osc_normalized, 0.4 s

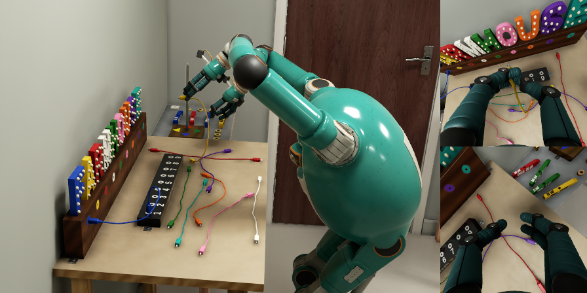R 455 -223 995, 56 -24 -79, -62 -75 -22, 22, tips 0 -20 146, 12 19 146, -12 19 147. L 530 14 1145, 71 10 -70, -17 -94 -31, 0, tips 0 6 143, 12 4 143, -12 -14 147. Base. Camera 277 1858 1744, 7 -92 -39, -100 -9 3

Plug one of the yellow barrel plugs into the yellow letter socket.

[-0.062, -0.207, -0.003, -0.391, 0.141, 0.174, 0.64, 0.000, 0.000, 0.000, 0.000, 0.000, 0.000, 0.000, 0.000, 0.000, 0.088, -0.314, 0.335, 0.002, 0.011, -0.382, 1.00, 0.000, 0.000, 0.000, 0.000, 0.000, 0.000, 0.000, 0.000, 0.000, 0.000, 0.000, 0.000]
